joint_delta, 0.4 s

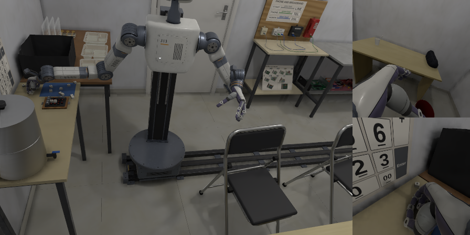R joints -20 25 72 78 -6 -63 93, 55 -839 2, 28 -40 -87, -82 -57 0, 4, tips 18 33 106, 18 60 108, 7 44 70, -10 40 62, -21 40 56. L joints -3 37 13 139 36 -67 77, 494 263 275, 52 -65 -56, -81 -58 -7, 96, tips 15 12 123, 21 -106 124, 4 -106 125, -13 -107 122, -28 -104 102. Torso joints 681. Base. Camera 1414 -153 955, -77 15 -62, 8 99 13

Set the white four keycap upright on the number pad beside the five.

R499500501507501493498496t500505497i501494497m500500496r500500496l500501497 B500500500
